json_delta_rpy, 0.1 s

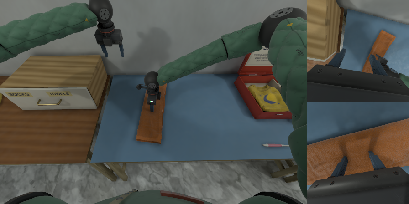R 662 4 22, 0 0 -100, 99 -13 0, 64. L 772 203 310, 14 0 -99, 0 -100 0, 72. Base. Head 0 50. Camera 142 3 685, 64 0 -77, 0 -100 0

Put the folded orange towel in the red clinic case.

{"right": {"position": {"x": -0.1, "y": 0.0, "z": -1.3}}}
